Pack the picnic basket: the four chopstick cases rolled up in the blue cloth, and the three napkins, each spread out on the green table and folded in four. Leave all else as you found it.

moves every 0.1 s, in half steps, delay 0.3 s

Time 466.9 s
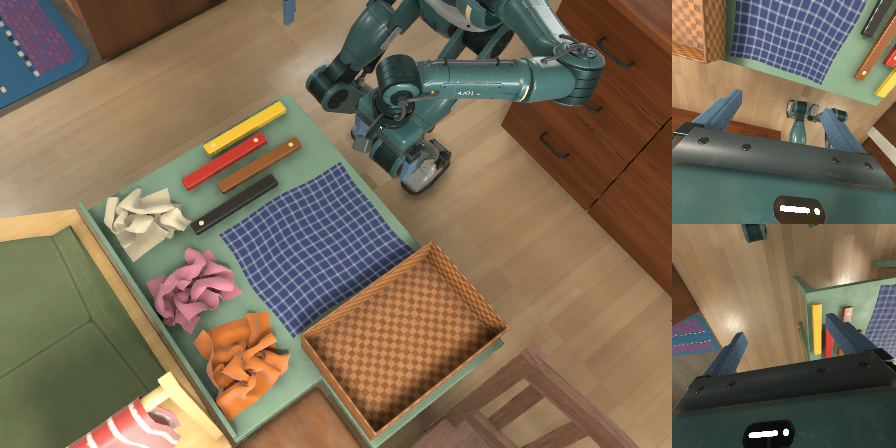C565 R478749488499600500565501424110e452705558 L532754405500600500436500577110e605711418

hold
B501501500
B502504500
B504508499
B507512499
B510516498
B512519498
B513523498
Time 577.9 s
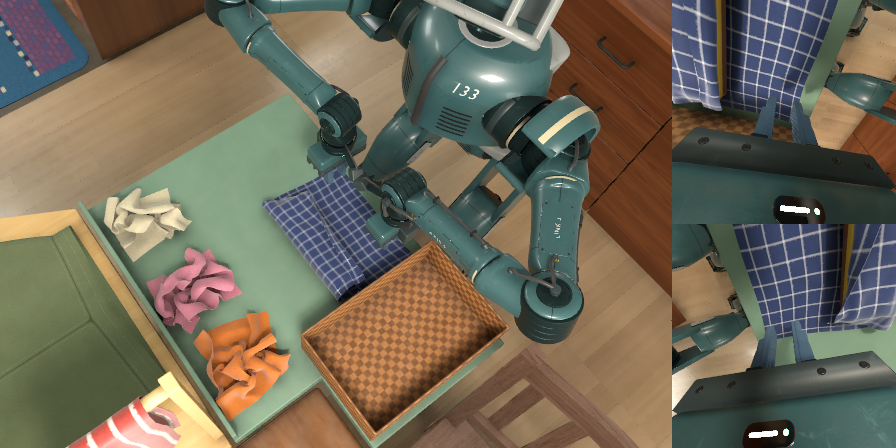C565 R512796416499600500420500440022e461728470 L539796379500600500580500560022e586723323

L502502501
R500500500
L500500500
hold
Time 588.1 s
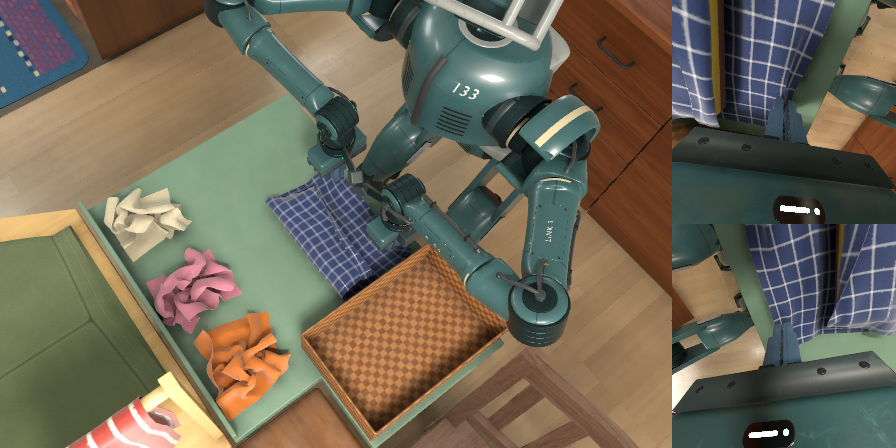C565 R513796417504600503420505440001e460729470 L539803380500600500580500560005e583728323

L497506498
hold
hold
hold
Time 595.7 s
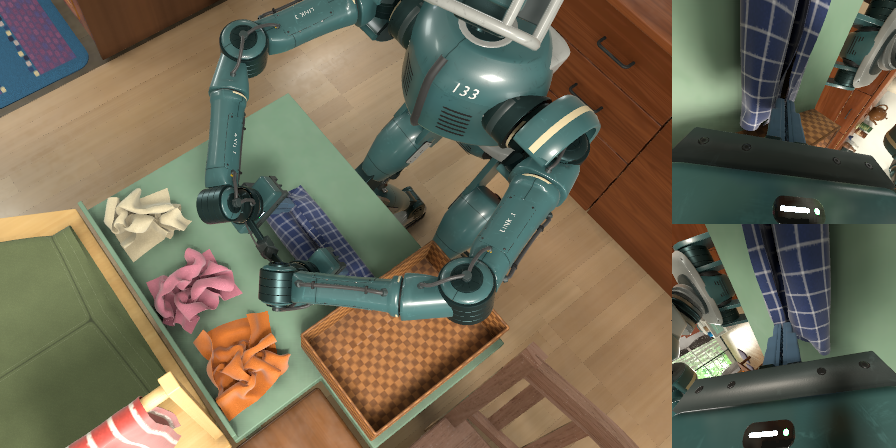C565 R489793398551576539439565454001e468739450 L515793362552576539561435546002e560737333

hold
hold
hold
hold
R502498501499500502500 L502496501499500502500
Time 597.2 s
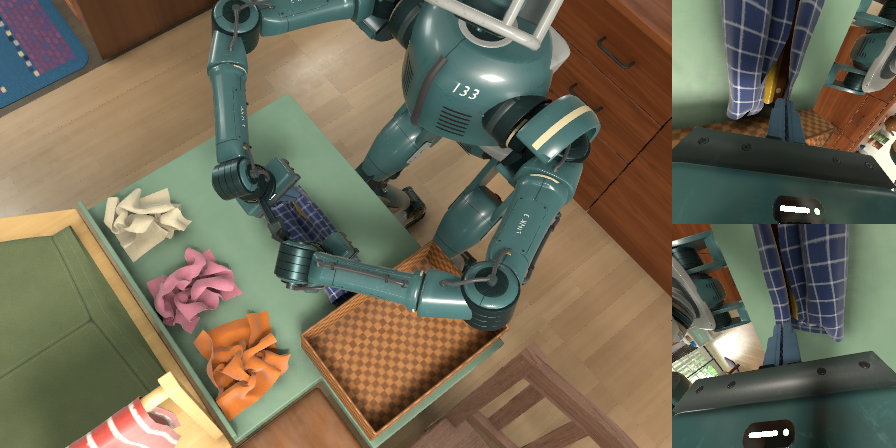C565 R492786401541586531432552448001e464732458 L518787364541586531568448551002e567730329

R527496520487500518500 L526498519487500518500e534474490
R527498520488500516500 L527498520488500516500e532484491
R526500522489500515500 L527502520489500515500
R526508522491500513500 L524508518491500513500
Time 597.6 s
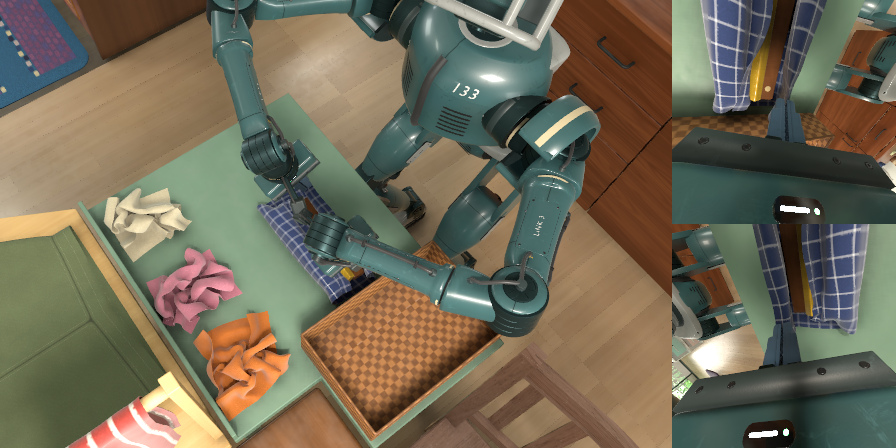C565 R498784405529593521426536444001e462727465 L523785368529593522575464556002e575725326

R526514519491500513500 L523512517492500511500
R524522518492500511500 L521518515492500511500
R524524518493500510500e499494504 L521520515492500511500
R523526517493500510500e499492504 L521522515493500510500
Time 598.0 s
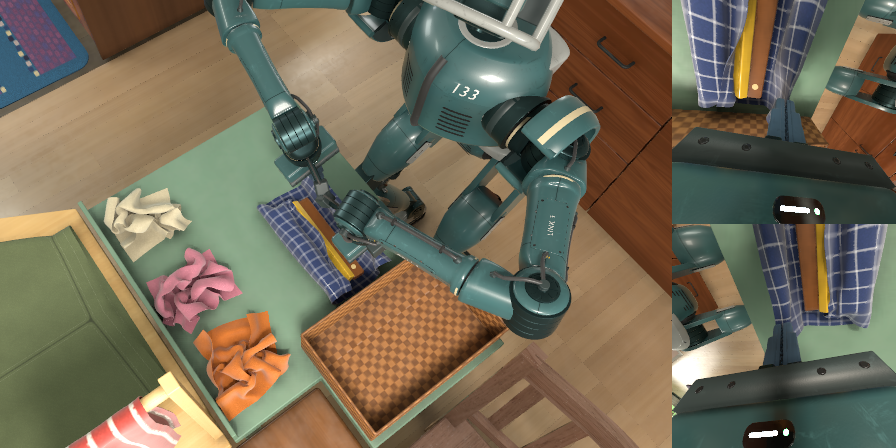C565 R503784410517598513422522441001e461723470 L529786372517598513578478559002e581723324

R521526515490500510500 L519524514493500510500
R519530514493500510500 L516526512493500510500
R516530512493500510500 L515526511493500510500
R513530509494500508500 L513526509494500508500
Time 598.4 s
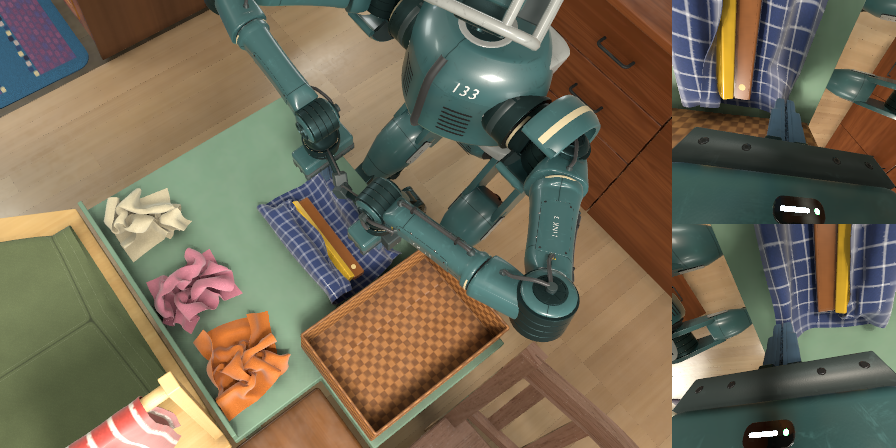C565 R508789413509599507421512440001e461722471 L533790376509599507579488560002e584723324

R511526508495500506500 L510522507497500508500
R508520506 L506516505496500505500
R504512501498500503500 L503510502498500503500
hold
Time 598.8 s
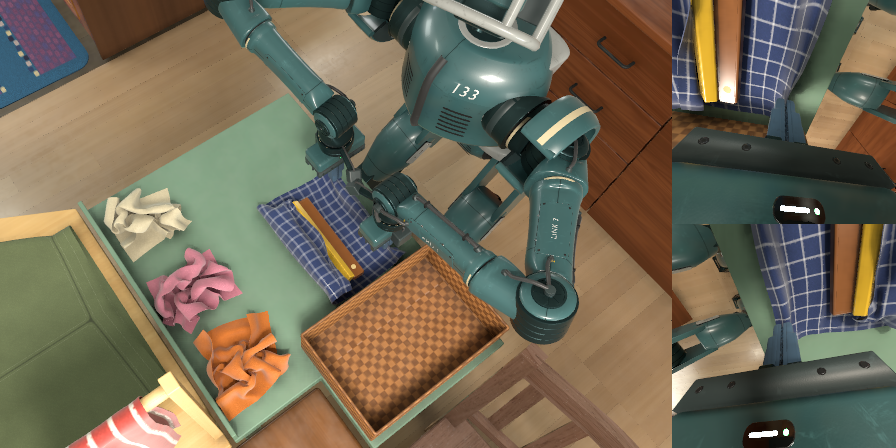C565 R512796416502600501420503440001e462723469 L537796378502600502580497560002e584725323

L500502500
R499500502
hold
hold
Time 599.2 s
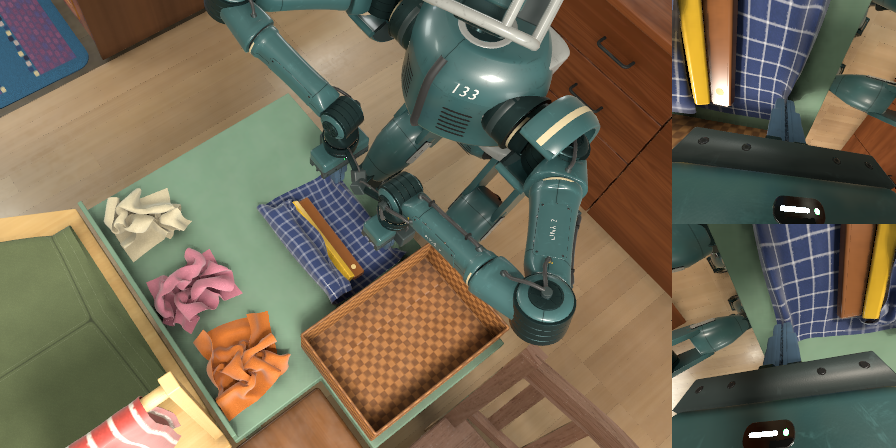C565 R513799417500600499420500440001e462724468 L537799379500600500580500560002e584726323

hold
hold
hold
hold
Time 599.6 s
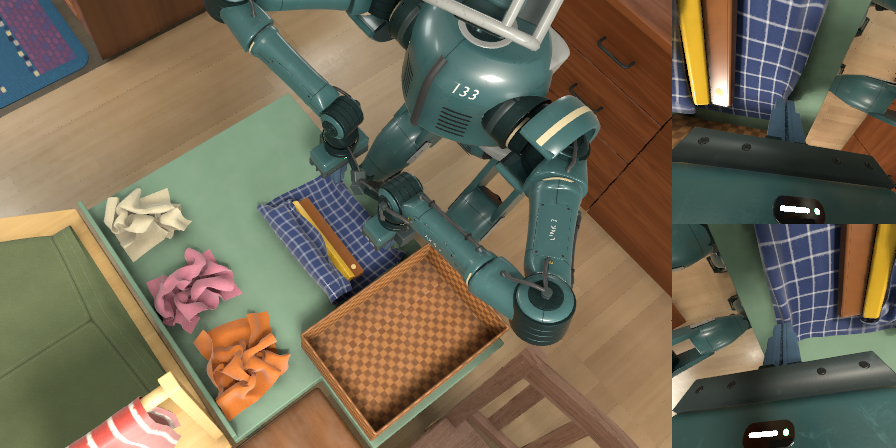C565 R513799417500600499420500440001e462724468 L537799379500600500580500560002e584726323

R502504501 L502502501
R503506502 L503506502
R505510504 L505510504
R506512505 L506512505
R505512504 L505510504
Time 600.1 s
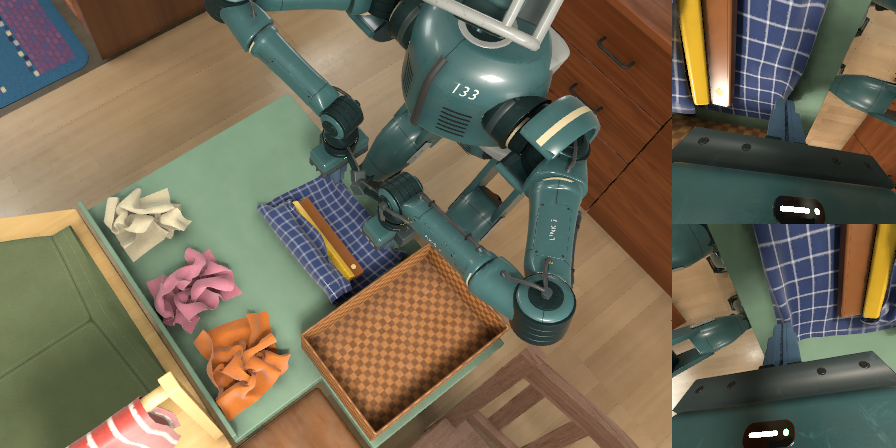C565 R513799417500600499420500440001e462724468 L537799379500600500580500560002e584726323

R503508502 L503508502
R502504501
R502502501
hold
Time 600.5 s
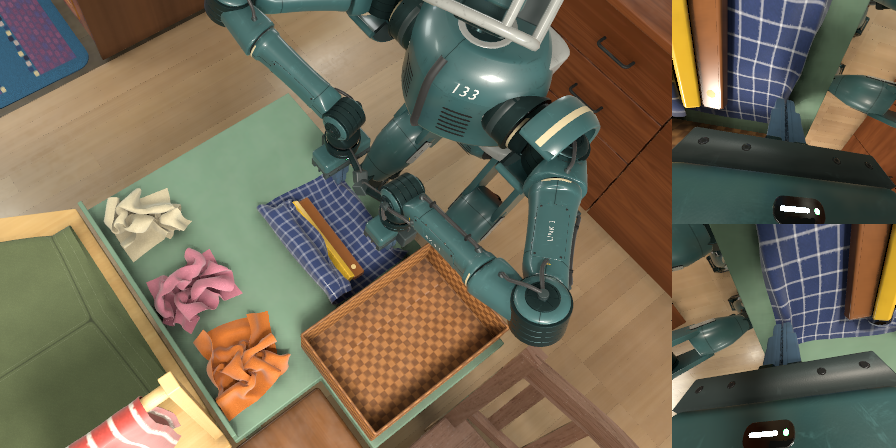C565 R514801418500600500420500440001e462726467 L539801380500600500580500560002e584727323

hold
hold
R500500500500500500510 L500500500500500500510
R500500500500500500506 L502500501500500500506
R502500501500500500512 L503500500500500500508
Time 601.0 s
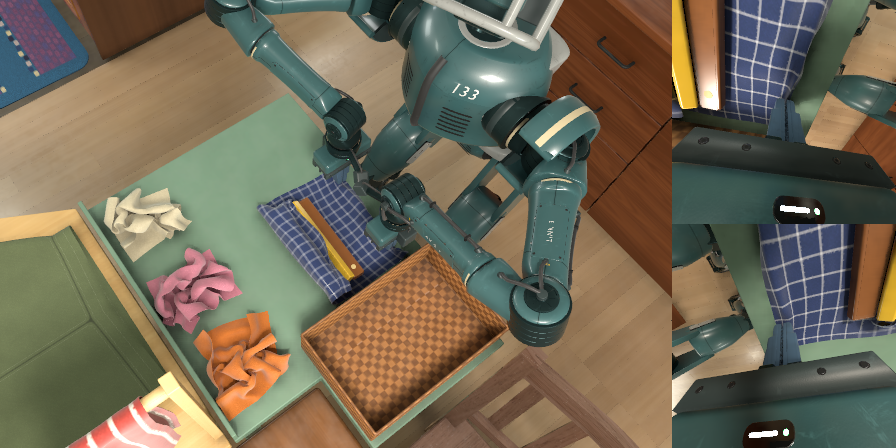C565 R514802418500600500420500440001e462726467 L539802380500600500580500560002e584728323

L504500501e498492503
R502500501500500500513 L503500502500498500512
R502500501
L502500501
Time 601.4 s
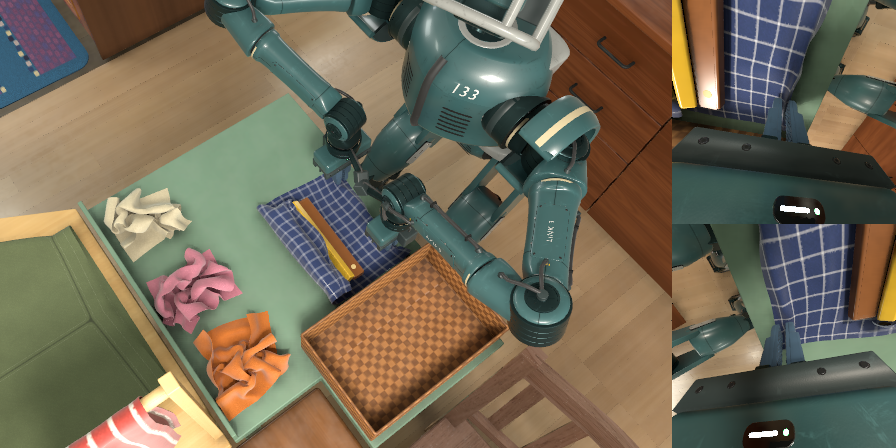C565 R515802418500600500420500440012e462726467 L539802380500600500580500560012e584728323

hold
hold
hold
R500494500 L500494500
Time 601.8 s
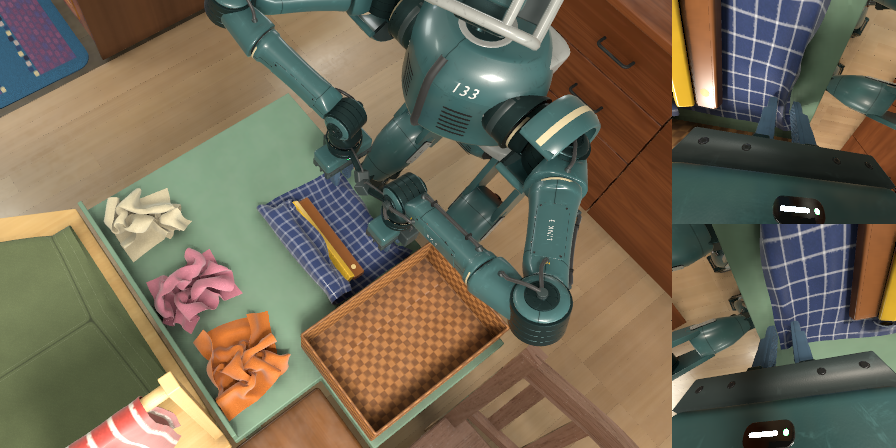C565 R515802418500600500420500440020e462726467 L540802380500600500579500561020e584727323

R500486500 L500488500
R500474497 L498476499
R498464496 L497466498
R490456490 L492458491498502499500
R482458484501500498509 L483458485498502499509
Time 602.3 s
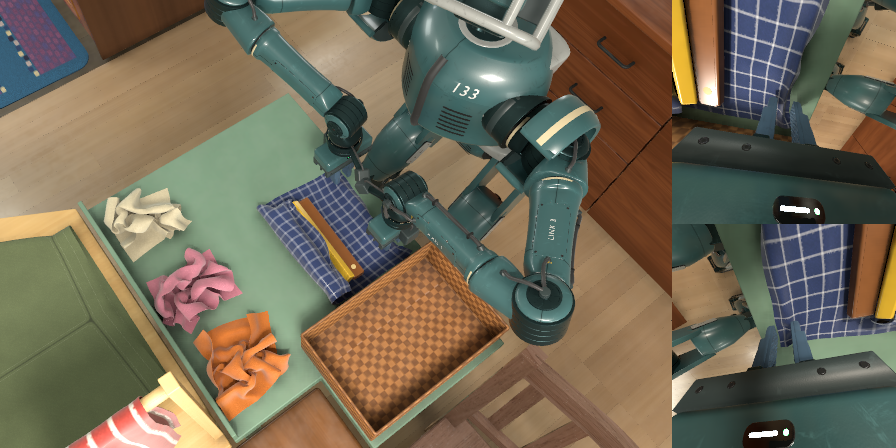C565 R515800418500600500420500440020e462725467 L540800380500600500579500561020e584726323

R472464477 L475464479500500500500
R465472470500500500521 L471472476500500500522
R460480466 L466480472500500500500
R459486468500500500521 L464486471500500500522
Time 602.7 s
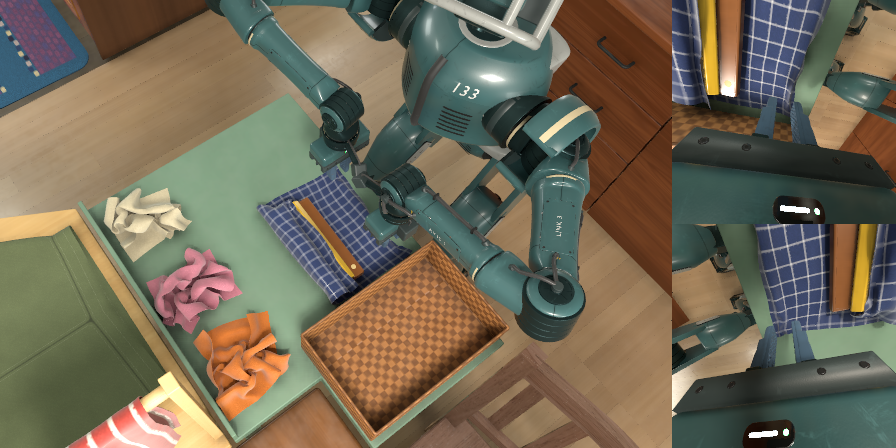C565 R513792416500600500420500440022e462721469 L538792379500600499580500560021e586722323

R458494466 L462494470
R458500466502500501525e503498492 L461500469500500500526e490498503
R456502465 L459502468
R457500464499500502529 L459500468499500502528
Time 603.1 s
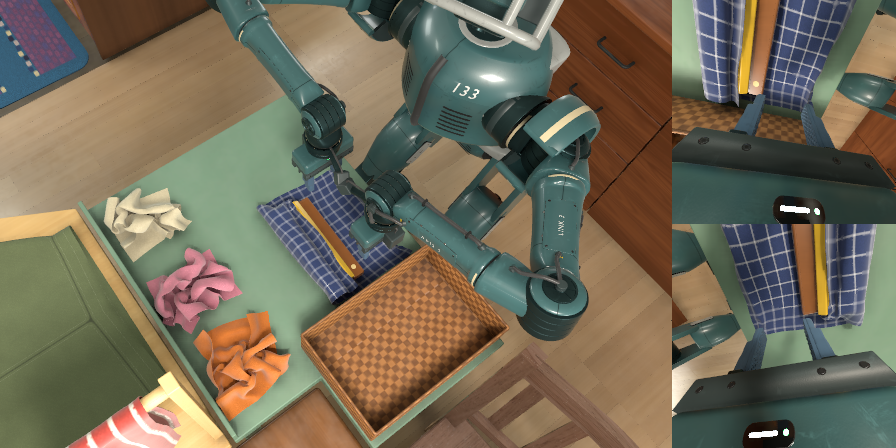C565 R504787409501600500420501440057e462720470 L530787372500600500580500560056e586721324

R457500464 L458500469
R459504468499500502524 L461504469500500500524
R471518479 L472518477
R484530488500500500500 L484530488
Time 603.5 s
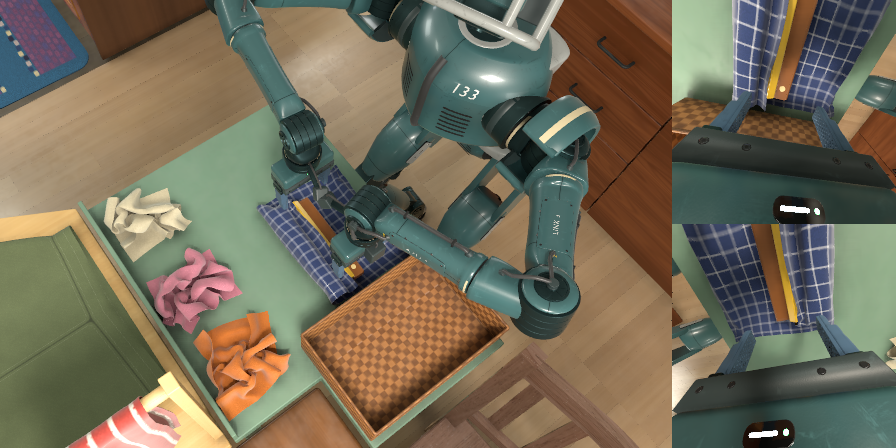C565 R495787401500600500420500440090e462721468 L521787365500600500580500560091e583721324

R492526494 L492526494
R497518498 L497516498
L498508499
R500502500
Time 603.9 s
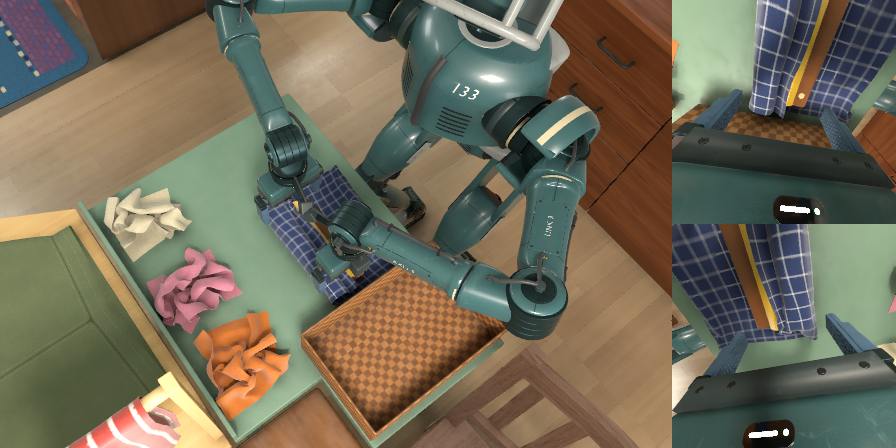C565 R489791396500600500420501440110e462723466 L516791361500600500580499560110e580724325

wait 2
R500502500 L502502501
R500504500 L500504500
R500508500 L500508500
R502510501 L500510500
